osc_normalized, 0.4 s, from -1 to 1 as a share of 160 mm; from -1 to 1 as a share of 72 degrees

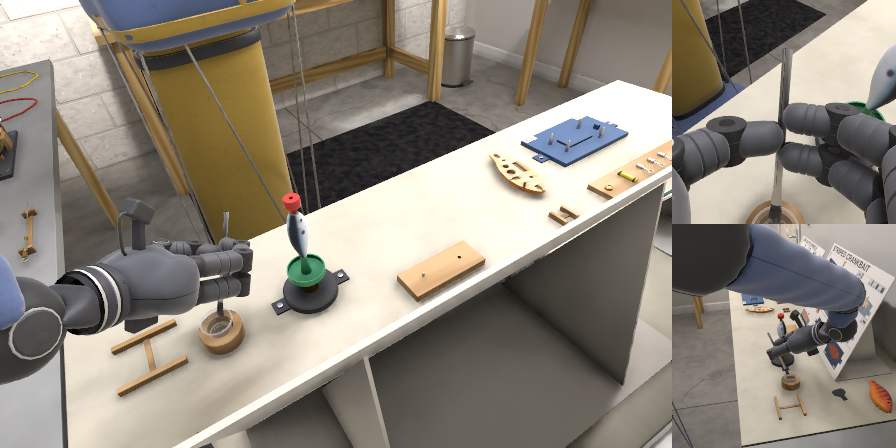R 619 -179 112, -54 64 -54, 77 64 0, 0, tips 0 -12 159, 15 9 160, -15 8 160. Base. Camera 1037 -197 484, -68 30 -66, 48 87 -10

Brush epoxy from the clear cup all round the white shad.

[0.121, -0.025, 0.176, -0.142, -0.186, 0.317, 0.99, 0.000, 0.000, 0.000, 0.000, 0.000, 0.000, 0.000, 0.000, 0.000, 0.000, 0.000, 0.000]
